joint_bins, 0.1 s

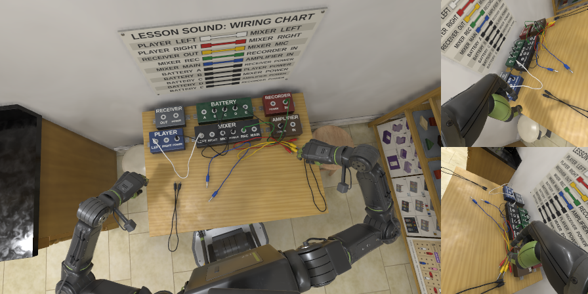R joints -7 66 35 121 99 -91 -24, 344 -367 1074, 0 3 -100, 66 75 2, 5, tips 15 32 124, 16 61 125, 7 44 74, -10 40 66, -22 39 60. L joints 46 61 -26 120 86 -84 -4, 423 232 1074, -1 2 -100, -64 77 2, 6, tips 15 -32 124, 15 -62 125, 7 -44 74, -10 -41 66, -21 -39 60. Torso joints 467. Base. Camera 298 -27 1965, 20 -6 -98, -30 -95 0

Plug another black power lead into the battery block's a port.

128 128 126 125 128 129 126 15 128 128 128 128 128 128 128 128 128 128 128 128 128 128 128 130 125 126 127 126 126 129 17 128 128 128 128 128 128 128 128 128 128 128 128 128 128 128 128 115 135 135
